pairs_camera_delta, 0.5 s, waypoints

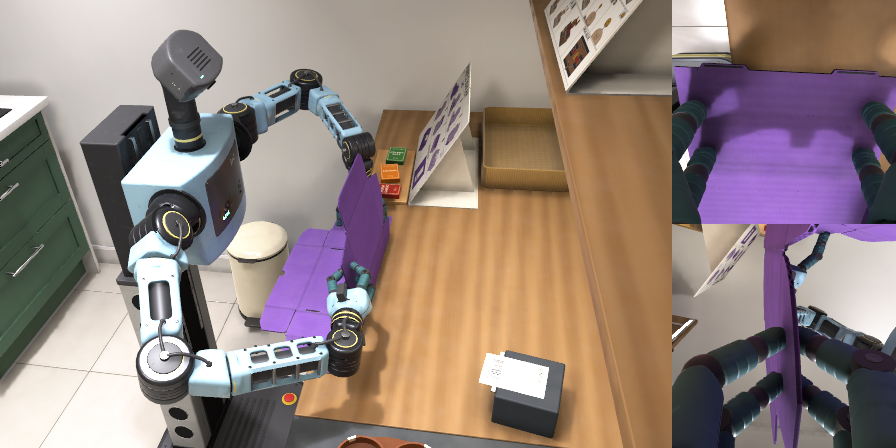R 35 104 1289, 10 -56 82, -95 21 25, 0, tips 18 -5 129, 19 9 130, -19 7 131, -19 -6 130. L 70 -12 1683, 6 81 58, 98 7 -20, 103, tips 19 60 131, 19 -60 131, -19 -59 131, -19 60 132. Base. Camera 1838, -6 -82 -58

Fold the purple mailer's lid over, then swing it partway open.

R: position x=-49 y=+18 z=+27 rotation rx=-9.1 ry=+5.8 rz=-21.8 thumb thumb_x=+0 thumb_y=+12 thumb_z=-7 index index_x=+0 index_y=-22 index_z=-12 middle middle_x=+0 middle_y=-23 middle_z=-14 ring ring_x=+0 ring_y=+23 ring_z=-13 | L: position x=+0 y=+4 z=+5 rotation rx=-0.1 ry=-0.4 rz=-0.2 grip=-17 thumb thumb_x=+1 thumb_y=-3 thumb_z=+1 index index_x=+0 index_y=+8 index_z=+2 middle middle_x=+0 middle_y=+5 middle_z=+1 ring ring_x=+0 ring_y=-3 ring_z=+1 | base forward=+0 left=+0 turn_left=+0.0
